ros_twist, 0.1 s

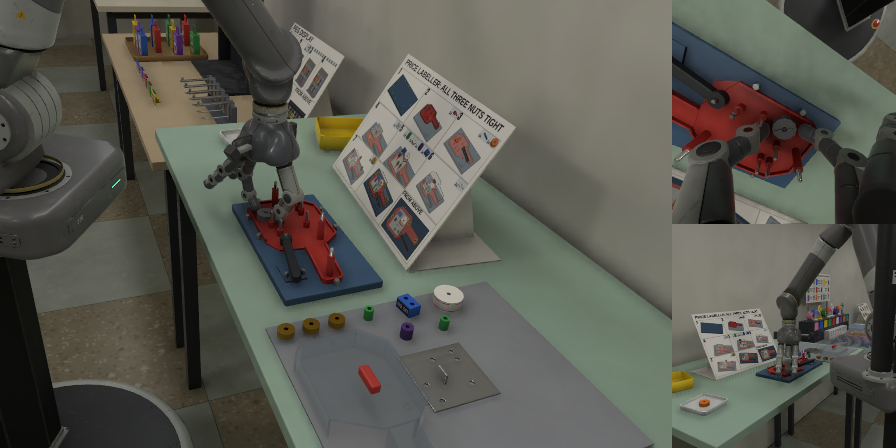R 411 183 903, 0 0 -100, -85 53 0, 39, tips 0 -32 176, 30 124 157, 0 30 178, -30 124 157. Base. Camera 607 -769 1450, -6 86 -51, 99 12 9

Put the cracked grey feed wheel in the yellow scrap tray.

twist: {linear: {x: 0.000, y: 0.000, z: 0.000}, angular: {x: 0.00, y: 0.00, z: 0.00}}
gripper: {position: 0.029}
thumb: {thumb_x: 0.000, thumb_y: 0.000, thumb_z: 0.000}
index: {index_x: 0.000, index_y: 0.000, index_z: 0.000}
middle: {middle_x: 0.000, middle_y: 0.000, middle_z: 0.000}
ring: {ring_x: 0.000, ring_y: 0.000, ring_z: 0.000}
cmd_vel: {linear: {x: 0.000, y: 0.000}, angular: {z: 0.00}}
